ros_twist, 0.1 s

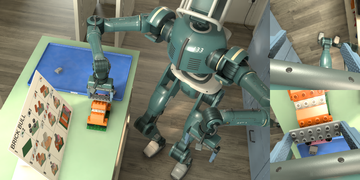R 473 -203 130, 0 -1 -100, 58 -82 1, 95. L 441 329 220, 0 0 -100, 0 -100 0, 110. Base. Camera 1202 553 1335, -54 -41 -74, -67 74 8

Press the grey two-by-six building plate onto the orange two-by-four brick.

right_twist: {linear: {x: -0.012, y: -0.013, z: -0.015}, angular: {x: 0.01, y: 0.04, z: -0.05}}
right_gripper: {position: 0.085}
left_twist: {linear: {x: 0.000, y: 0.000, z: 0.000}, angular: {x: 0.00, y: 0.00, z: 0.00}}
left_gripper: {position: 0.110}
cmd_vel: {linear: {x: 0.000, y: 0.000}, angular: {z: 0.00}}
